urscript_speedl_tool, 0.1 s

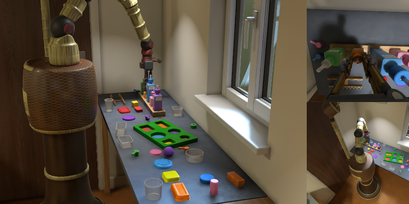R -42 748 2558, 0 100 0, 32 0 -95, 32. Camera 1633, 0 32 95, 100 0 0

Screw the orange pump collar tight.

speedl(in_tool([0.007, -0.005, -0.001, 0.07, 0.02, -0.03]), a=5)
rq_move(209)
